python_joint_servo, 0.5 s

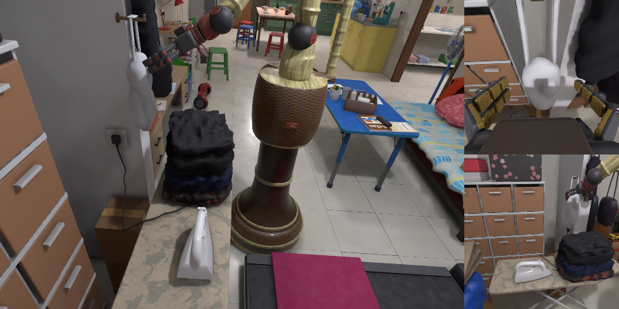R joints 42 0 48 84 -87 39 117, 425 -590 1284, -1 -84 -54, -100 1 1, 132. Torso joints 401. Camera 1399 -308 1585, -82 2 -57, -3 100 7
arm.servo_j([0.733, -0.008, 0.835, 1.462, -1.511, 0.686, 2.035])
arm.gripper.move(0.132)
torso.move(0.401)

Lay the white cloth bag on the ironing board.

arm.servo_j([0.779, 0.079, 0.922, 1.344, -1.737, 0.698, 2.225])
arm.gripper.move(0.092)
